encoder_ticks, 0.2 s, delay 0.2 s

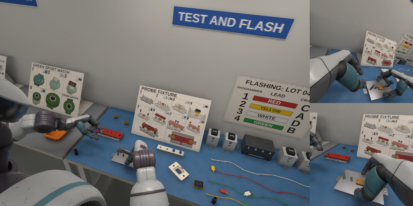R joints 32 24 -26 127 29 -72 40, 566 -7 35, -4 47 -88, 99 16 4, 36, tips 23 18 152, 21 94 154, 9 55 89. L joints 16 66 -15 137 38 -33 86, 535 171 130, 13 -78 -61, -98 -17 0, 8, tips 21 -38 154, 23 -78 155, 9 -54 93. Torso joints 460. Camera 50 -398 858, 72 37 -59, 49 -87 4
2407,2324,1757,3497,2375,1229,2502,36,23,18,152,21,94,154,9,55,89,2233,2794,1874,3604,2481,1675,3027,8,21,-38,154,23,-78,155,9,-54,93,460

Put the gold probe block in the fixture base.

2404,2324,1756,3497,2372,1232,2501,51,21,10,153,21,103,154,9,55,92,2233,2794,1875,3605,2480,1676,3028,7,21,-38,153,23,-78,155,9,-54,92,460
